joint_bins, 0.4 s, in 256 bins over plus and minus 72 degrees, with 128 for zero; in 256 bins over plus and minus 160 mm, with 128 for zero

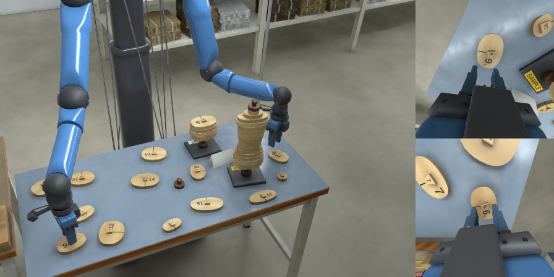R joints 22 36 42 0 -77 -124, 583 -422 50, 0 0 -100, 98 20 0, 34. L joints 34 9 86 0 -95 -7, 424 444 68, 0 0 -100, 44 -90 0, 34. Torso joints 728. Base. Camera 1576 -405 1166, -71 34 -62, 41 91 3

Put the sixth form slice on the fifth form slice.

128 132 117 128 135 128 92 128 128 127 128 128 128 92 128 128 128 128
